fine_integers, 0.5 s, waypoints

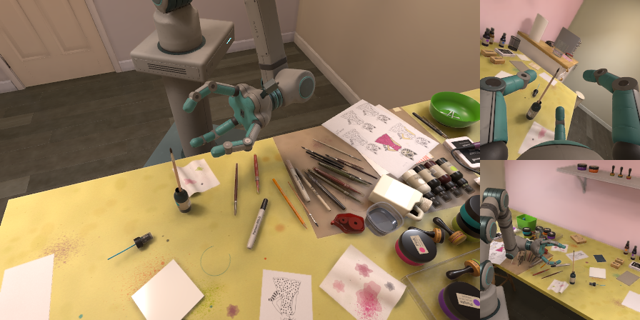R 304 -464 214, -57 -82 2, -82 57 4, 101, tips 0 -61 179, 52 30 179, -52 30 179. Camera 517 -828 612, -22 60 -77, 95 30 -3
30419,-46420,21358,7658,-14007,7310,10083,0,-6074,17909,5206,3001,17881,-5180,2991,17864

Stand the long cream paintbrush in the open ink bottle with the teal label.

30697,-45999,21550,7628,-14014,7283,10107,0,-6073,17914,5292,2987,17856,-5206,3051,17843
